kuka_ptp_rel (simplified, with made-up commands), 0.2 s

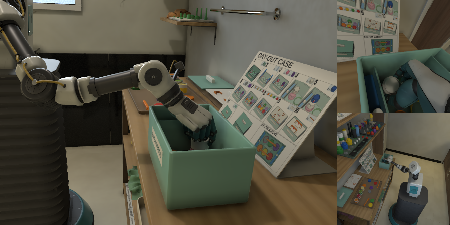R joints 33 41 75 29 -64 41, 587 -546 844, 25 24 -94, 72 -70 2, 28, tips 17 17 124, 14 75 125, 7 45 63, -10 43 56, -22 42 51. Torso joints 275. Base. Camera 307 -1244 1186, 24 91 -34, 97 -24 4

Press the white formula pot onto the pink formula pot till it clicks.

PTP_REL {A1 0.03, A2 -0.02, A3 -0.23, A4 0.05, A5 0.18, A6 -0.11}
GRIP(12.8)
